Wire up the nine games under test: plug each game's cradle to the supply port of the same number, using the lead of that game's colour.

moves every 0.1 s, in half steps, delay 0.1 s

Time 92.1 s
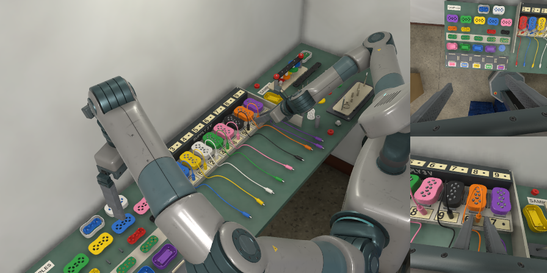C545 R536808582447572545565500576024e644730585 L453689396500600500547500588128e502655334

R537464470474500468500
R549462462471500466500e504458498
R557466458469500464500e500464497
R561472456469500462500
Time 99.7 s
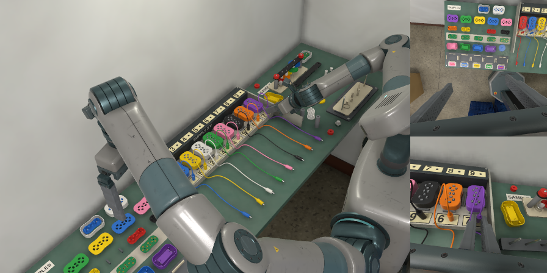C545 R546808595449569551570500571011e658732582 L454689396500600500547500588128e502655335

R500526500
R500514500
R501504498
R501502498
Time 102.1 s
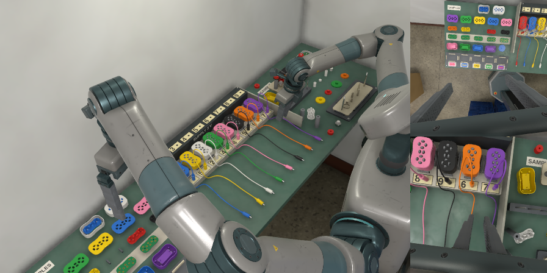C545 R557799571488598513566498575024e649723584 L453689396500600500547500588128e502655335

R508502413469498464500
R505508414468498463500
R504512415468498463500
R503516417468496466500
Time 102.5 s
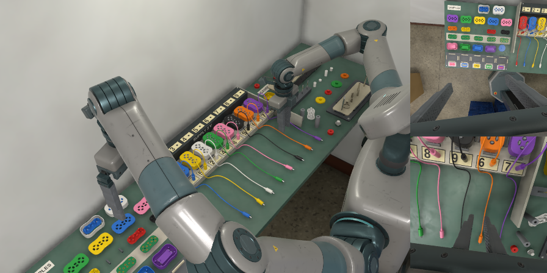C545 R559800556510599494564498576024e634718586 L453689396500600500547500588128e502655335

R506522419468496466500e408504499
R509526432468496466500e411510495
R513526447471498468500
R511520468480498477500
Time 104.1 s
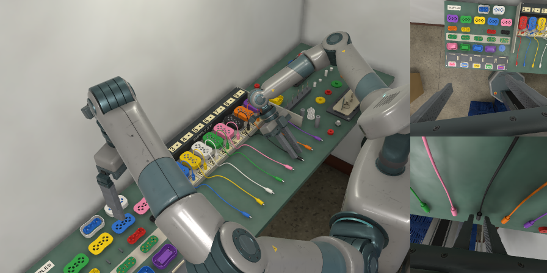C545 R570813532555571457562500579024e607728585 L453689396500600500547500588128e502655335

R506512495
hold
hold
R503502500502500501476
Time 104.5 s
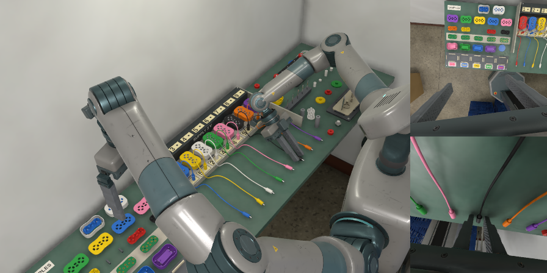C545 R571815532556571456562500579024e606729585 L453689396500600500547500588128e502655335

hold
R503502500
hold
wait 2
R499486504510500510500
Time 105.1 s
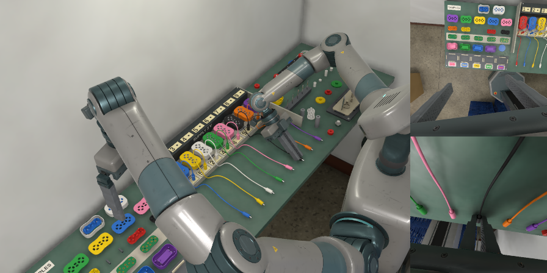C545 R571815532555571456562500579011e606729585 L453689396500600500547500588128e502655335

R494466511517502520500
R486442522523502530500
R479426534524500531500
R470416553524500531500e550444500
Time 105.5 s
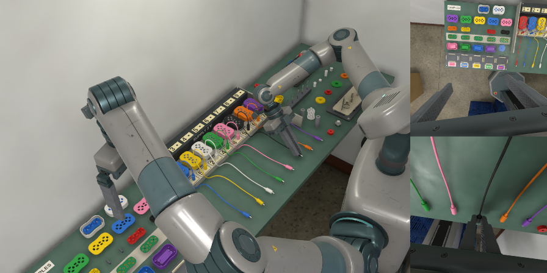C545 R569807535544583465562500578011e615723586 L454689396500600500547500588128e502655335

R463412570524500528500
R457414583524500528500
R456420592526500529500
R454428598526500529500
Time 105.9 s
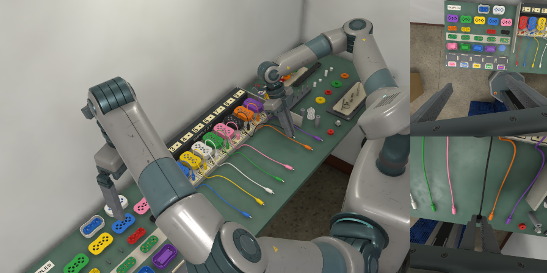C545 R561792549528594478562500578011e624715586 L453689396500600500547500588128e502656335

R450434600526502532500
R447442603524502531500
R443448605527502530500e520484497
R442454607527500530500e520484497
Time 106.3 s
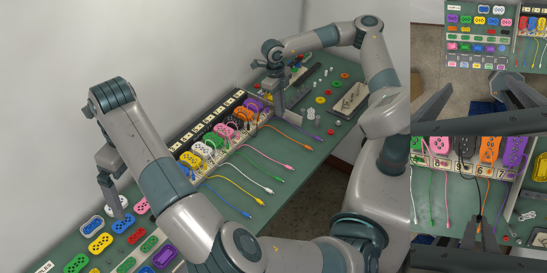C545 R552782567509599493564500577011e630712585 L453689396500600500547500588128e502655335

R439458607527500530500
R438464609526500532500
R437470610526500532500
R434478611526500532500
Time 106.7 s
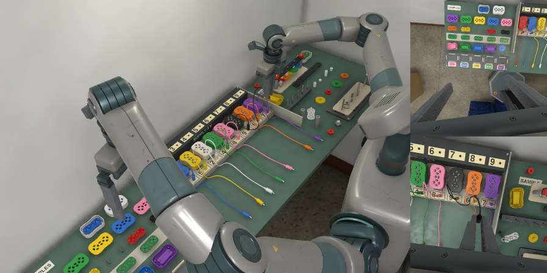C545 R542776584493600506564500577011e632711585 L453689396500600500547500588128e502655335

R431488608527500530500
R428498606527502530500e493510502
R426510602526502532500e490514503
R429534594526500532500e492524504
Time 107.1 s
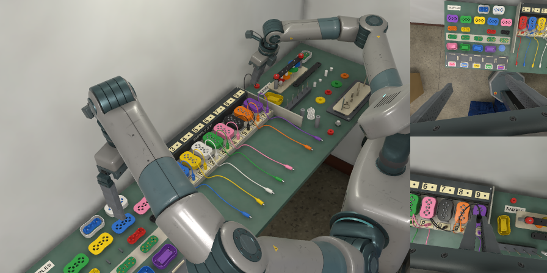C545 R529774606473594523564500577011e632713585 L453689396500600500547500588128e502655335

R436558582528500533500e496536505
R454576558528500533500e509542504
R473582532528500533500
R488570509526500532500
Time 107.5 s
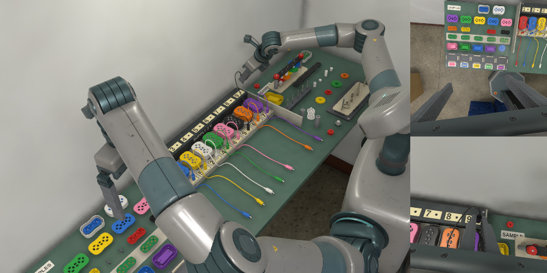C545 R519786618457582537565499576011e633719586 L453689396500600500547500588128e502655335

R497554498523500530500
R499530492516500522500
hold
hold
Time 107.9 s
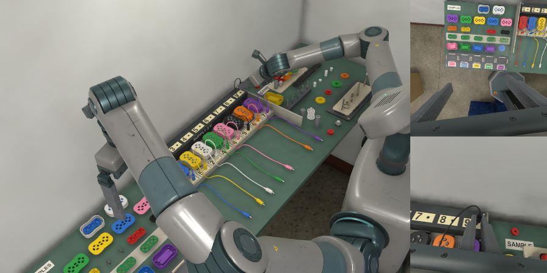C545 R519793618446571546565500576011e638725586 L454689396500600500547500588128e502655335

hold
hold
hold
hold
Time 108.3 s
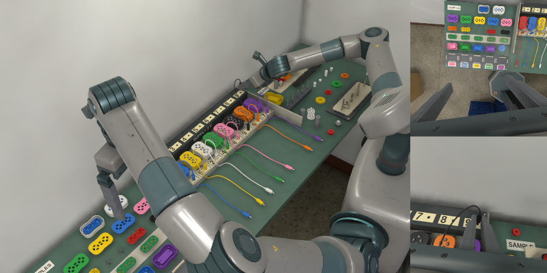C545 R519793618446571546565500576011e638725586 L453689396500600500547500588128e502655335

hold
R504498498
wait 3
R498504499
R497512498
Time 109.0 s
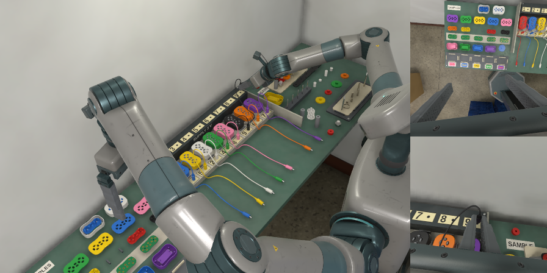C545 R519793618446571546565500576011e639725586 L453689396500600500547500588128e502655335

R498516499
R500516497
R501518498
R501520498
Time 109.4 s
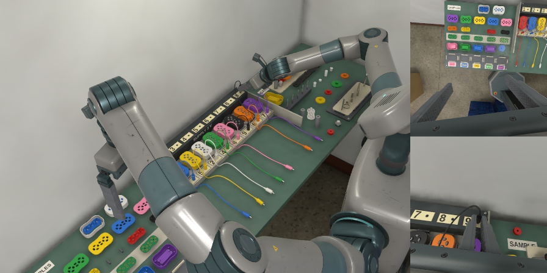C545 R519796618446570546565500576011e638727586 L453689396500600500547500588128e502655335

R501526498
R501532498
R501530498
R501522498
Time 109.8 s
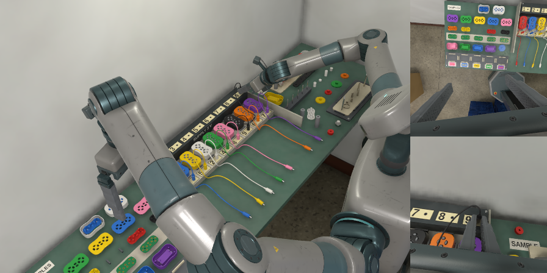C545 R519798618445569547565500576011e637728586 L454689396500600500547500588128e502655335

R503512500
R503502500
R501498498
hold
